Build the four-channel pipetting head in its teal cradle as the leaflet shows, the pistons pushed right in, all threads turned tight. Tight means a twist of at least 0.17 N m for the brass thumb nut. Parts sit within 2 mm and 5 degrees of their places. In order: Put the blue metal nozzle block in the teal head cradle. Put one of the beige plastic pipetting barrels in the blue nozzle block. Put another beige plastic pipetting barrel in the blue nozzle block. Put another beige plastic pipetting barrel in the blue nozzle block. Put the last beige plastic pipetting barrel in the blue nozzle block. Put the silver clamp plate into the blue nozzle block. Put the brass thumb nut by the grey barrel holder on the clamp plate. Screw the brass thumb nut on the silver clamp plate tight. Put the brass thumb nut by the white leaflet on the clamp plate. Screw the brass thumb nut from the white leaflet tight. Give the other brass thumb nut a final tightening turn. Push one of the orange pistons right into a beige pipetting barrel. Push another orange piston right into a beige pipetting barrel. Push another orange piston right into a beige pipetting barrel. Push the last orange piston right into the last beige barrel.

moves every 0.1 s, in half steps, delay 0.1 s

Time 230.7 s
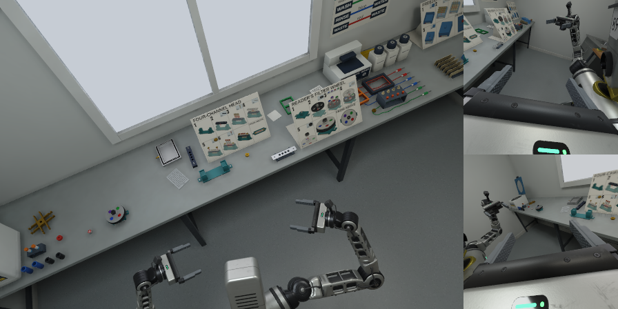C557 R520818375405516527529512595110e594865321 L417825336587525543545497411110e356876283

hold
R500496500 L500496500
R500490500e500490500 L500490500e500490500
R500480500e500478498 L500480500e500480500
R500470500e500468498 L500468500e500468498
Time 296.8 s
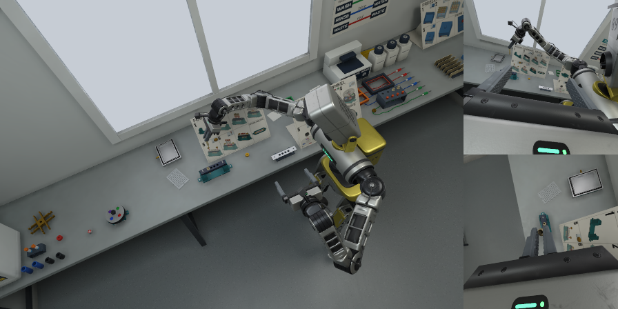C557 R421827483452585480462500592011e494818534 L519770392465525590593497537110e565821327

R502604498500498500500
R500604498
R500602500
R500596500
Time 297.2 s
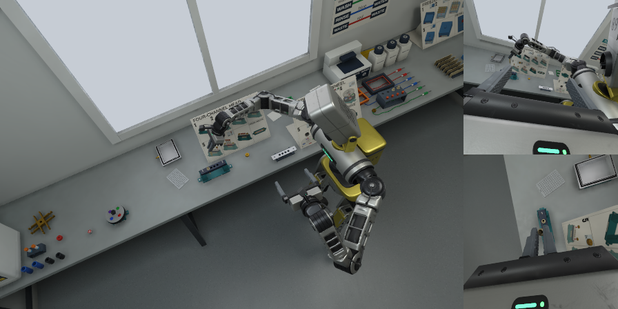C557 R421850483452586480461500592011e499824539 L519770392465525590593497537110e565821327

R500574500
R500552500
R502526500
R502508500
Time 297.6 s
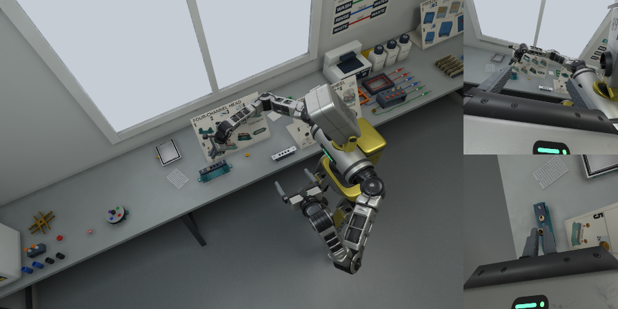C557 R421866483452585480461500592011e501829540 L519770392465525590593497537110e565821327

hold
hold
hold
R482510493
R469520488
